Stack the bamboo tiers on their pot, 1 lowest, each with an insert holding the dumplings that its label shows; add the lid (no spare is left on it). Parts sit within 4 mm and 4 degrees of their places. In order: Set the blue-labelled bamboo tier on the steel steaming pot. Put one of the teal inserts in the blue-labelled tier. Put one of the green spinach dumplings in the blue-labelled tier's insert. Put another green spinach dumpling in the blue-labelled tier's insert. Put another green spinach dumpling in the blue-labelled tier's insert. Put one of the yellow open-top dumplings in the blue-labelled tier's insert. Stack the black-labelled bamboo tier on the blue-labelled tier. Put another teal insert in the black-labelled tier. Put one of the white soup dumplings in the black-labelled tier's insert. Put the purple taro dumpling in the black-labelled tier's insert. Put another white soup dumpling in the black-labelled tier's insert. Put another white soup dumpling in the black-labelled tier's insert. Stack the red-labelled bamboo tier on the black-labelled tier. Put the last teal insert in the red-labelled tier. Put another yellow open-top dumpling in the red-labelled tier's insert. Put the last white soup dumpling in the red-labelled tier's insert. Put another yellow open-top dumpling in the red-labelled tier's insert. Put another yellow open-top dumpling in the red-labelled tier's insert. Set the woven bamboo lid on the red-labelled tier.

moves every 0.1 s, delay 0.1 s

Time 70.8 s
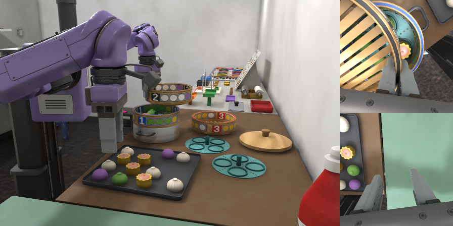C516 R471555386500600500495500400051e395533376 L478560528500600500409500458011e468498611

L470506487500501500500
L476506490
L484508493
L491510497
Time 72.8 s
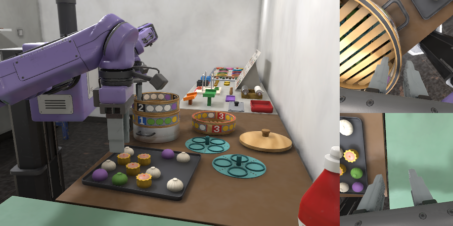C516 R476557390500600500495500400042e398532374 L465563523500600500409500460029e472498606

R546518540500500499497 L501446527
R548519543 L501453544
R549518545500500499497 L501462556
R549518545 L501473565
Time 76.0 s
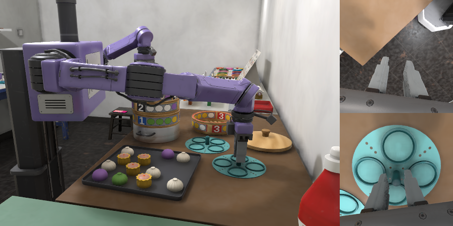C516 R557598461500600500497500400030e486527419 L468555611500600500408500460029e396534636

R500505500
hold
hold
R500500500500500500497
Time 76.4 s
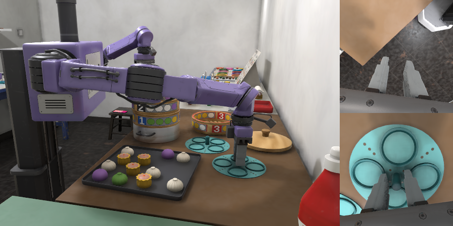C516 R557600461500600500497500400030e486528419 L468555611500600500408500460029e396534636

R500500500
R500500500500500500497
hold
R500500500500500500497
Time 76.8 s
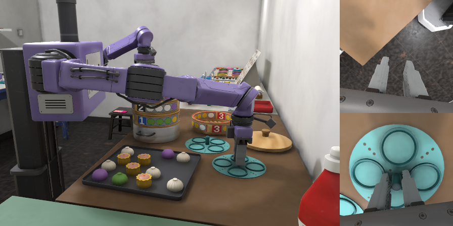C516 R557600461500600500497500400024e486528419 L468555611500600500408500460029e396534636

hold
R500500500500500500497
hold
R500500499500500500497
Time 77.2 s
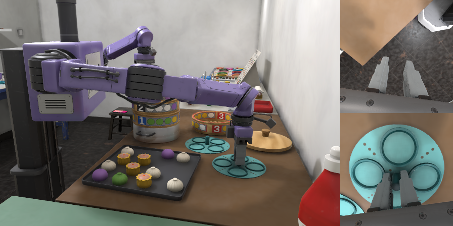C516 R557600461500600500497500400018e486528419 L468555611500600500408500460029e396534636

hold
R500500500500500500497
hold
R500499500
R500493500e498501497
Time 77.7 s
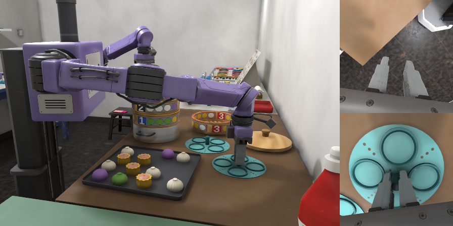C516 R557600461500600500497500400015e486528419 L468555611500600500408500460029e396534636

R500484500
R499469500
R498454501500499500500
R492444507500497500500
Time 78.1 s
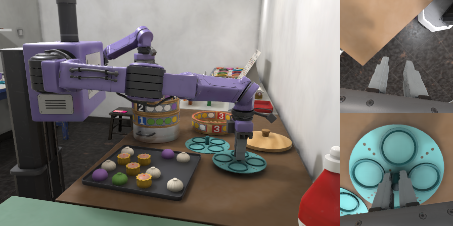C516 R557594461500600500497500400015e486527419 L468555611500600500408500460029e396534636

R485440514500495500500
R477443523500493500500e495473494
R470447529500491500500e495474496
R465453535500489500500e495477498
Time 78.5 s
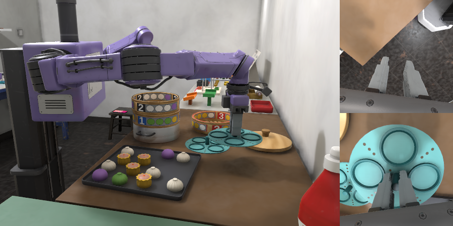C516 R552574466501600500503500400015e484517416 L468555611500600500408500460029e396534636

R461457538500488500500e496477501
R459462540500487501500
R457466542500487501500
R455470544500486501500
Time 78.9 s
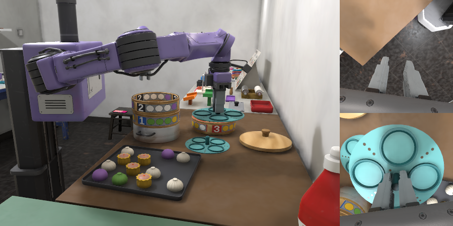C516 R539559478501600500517500401015e483509416 L468555611500600500408500460029e396534636

R454473545500486501500
R453476546500485501500
R453479547500485501500e502485521
R452483547500485500500e503488523
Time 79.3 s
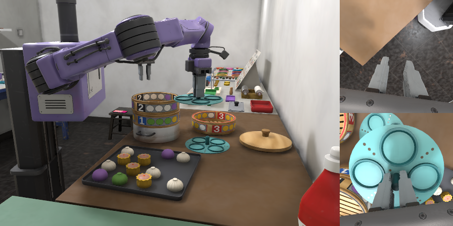C516 R524550494501600500533500406015e482501420 L468555611500600500408500460029e396534636

R451488548500485500500
R451493547500484500500
R451498547500484501500
R454504545500486501500
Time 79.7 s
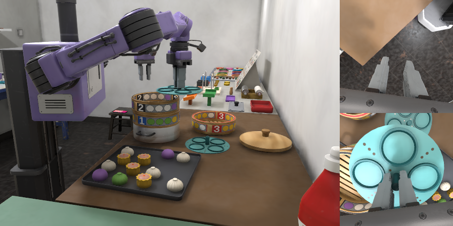C516 R508546510501600500550499413015e483497429 L468555611500600500408500460029e396534636

R458509541500487501500
R469510531501490500500e504505525
R479510521501493500500
R489506510
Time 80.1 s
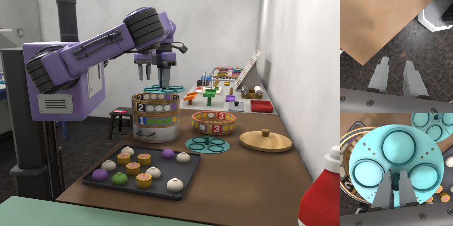C516 R494549524501600500562499422015e484495440 L468555611500600500408500460029e396534636

hold
hold
hold
hold
R493503508
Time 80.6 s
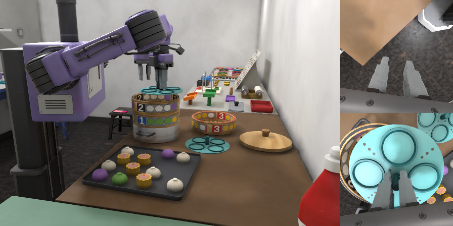C516 R492550525501600500564500423015e485497442 L468555611500600500408500460029e396534636

R487506515
R483510520
R485512518
R490517511
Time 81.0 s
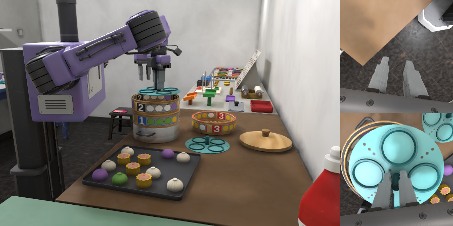C516 R489552529500600500564500423015e485497445 L468555611500600500408500460029e396534636

R496522504
R499529500e507518502
R500533499
R500531500
